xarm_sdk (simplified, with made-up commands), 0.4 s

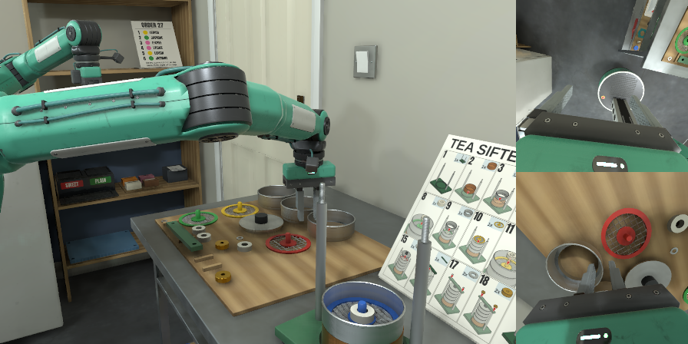R 738 -250 59, 1 0 -100, -92 39 -1, 26. L 390 309 274, 0 0 -100, 0 -100 0, 110. Base. Camera 164 -1005 419, 49 83 -26, 86 -51 -2
right.set_servo_cartesian([738.5, -250.0, 59.1, -179.6, 0.2, -112.7])
right.set_gripper_position(201)
left.set_servo_cartesian([389.6, 308.6, 274.2, -179.9, 0.1, 0.1])
left.set_gripper_position(850)
base.move(0.0, 0.0, 0.0)

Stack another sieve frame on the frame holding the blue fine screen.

right.set_servo_cartesian([738.2, -250.5, 41.5, -179.6, 0.3, -112.7])
left.set_servo_cartesian([389.6, 308.8, 274.3, -179.9, 0.0, 0.1])
base.move(0.0, -0.1, 0.0)
